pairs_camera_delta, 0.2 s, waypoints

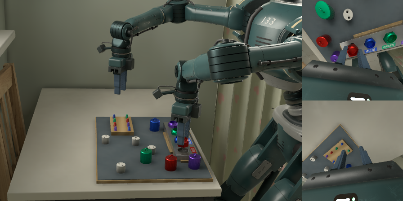R -109 -42 1611, -4 94 34, 32 -31 90, 40. L 95 113 1355, -4 94 34, 39 -30 87, 31. Base. Camera 622, 5 -94 -33

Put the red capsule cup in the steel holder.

R: position x=+0 y=+0 z=+0 | L: position x=+2 y=+7 z=-1 rotation rx=-0.1 ry=+0.1 rz=+0.0 grip=-10 | base forward=+0 left=+0 turn_left=+0.0
